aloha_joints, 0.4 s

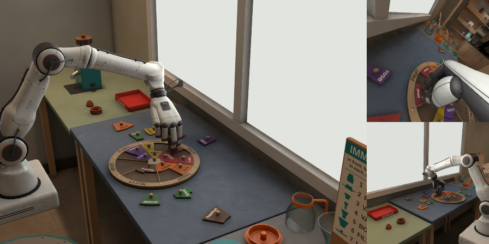R joints 4 24 88 -64 87 81, 641 -175 818, 0 1 -100, -12 -99 -1, 3, tips 21 53 177, 34 77 178, 9 78 178, -14 60 82, -31 58 74. Torso joints 307. Base. Camera -122 -1614 1696, 44 78 -43, 87 -50 -1
[0.072, 0.427, 1.541, -1.116, 1.522, 1.410, 0.02, 0.021, 0.053, 0.177, 0.034, 0.077, 0.178, 0.009, 0.078, 0.178, -0.014, 0.060, 0.082, -0.031, 0.058, 0.074, 0.307, 0.000, 0.000, 0.000]

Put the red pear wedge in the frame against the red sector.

[0.071, 0.426, 1.549, -1.115, 1.511, 1.414, 0.04, 0.021, 0.052, 0.177, 0.034, 0.078, 0.178, 0.009, 0.080, 0.178, -0.015, 0.060, 0.082, -0.030, 0.058, 0.074, 0.307, 0.000, 0.000, 0.000]
